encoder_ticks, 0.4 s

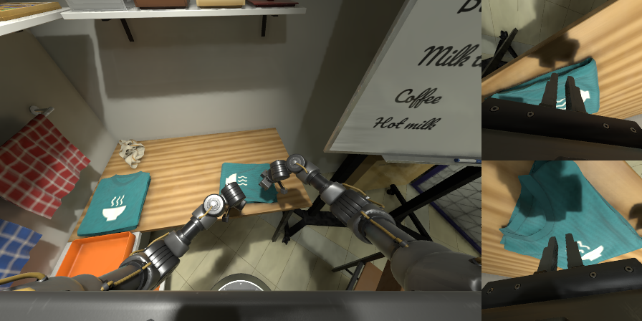R joints 43 16 -50 67 -58 -44 49, 605 -121 96, 30 21 -93, -77 63 -10, 15. L joints 18 1 -43 89 -15 -90 24, 489 37 97, 30 5 -95, 51 84 20, 14. Torso joints 935. Base. Head 0 49. Camera 128 0 829, 66 0 -75, 0 -100 0
2533,2232,1481,2808,1391,1544,2604,15,2258,2064,1564,3059,1883,1019,2321,14,935,0,0,2048,2048,2603

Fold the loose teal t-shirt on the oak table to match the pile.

2562,2226,1449,2774,1357,1564,2533,15,2271,2039,1651,3005,1812,1037,2202,14,935,0,0,2048,2048,2603
